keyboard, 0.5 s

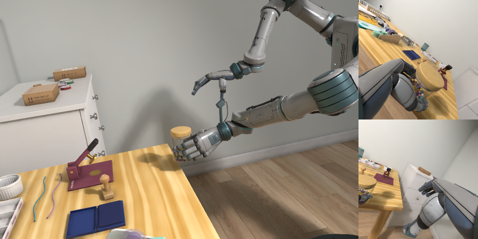R 72 309 1112, -48 87 -10, -86 -44 24, 93, tips 15 -7 122, 21 101 119, 4 102 123, -13 103 119, -28 100 99. L -38 413 932, -85 32 41, 42 -4 91, 62, tips 9 -8 123, 20 -84 123, 4 -86 123, -12 -87 120, -27 -81 106. Camera 493, -4 33 94, 99 11 0

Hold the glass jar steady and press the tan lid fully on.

R> d7 r5 w29 k2 j9 L> a72 r1 s67 i1 q3 l1 x15 thumb 1 0 0
